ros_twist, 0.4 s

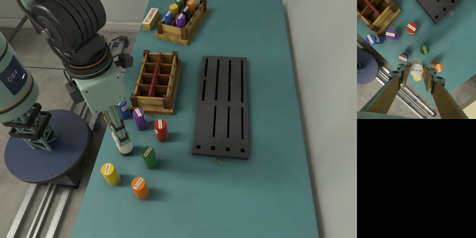R 726 -332 183, 0 -1 -100, 64 -77 1, 37. Camera 968 -684 775, -13 56 -82, 99 14 -5

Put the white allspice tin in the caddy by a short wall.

twist: {linear: {x: 0.011, y: 0.127, z: 0.002}, angular: {x: 0.00, y: 0.00, z: 0.74}}
gripper: {position: 0.032}
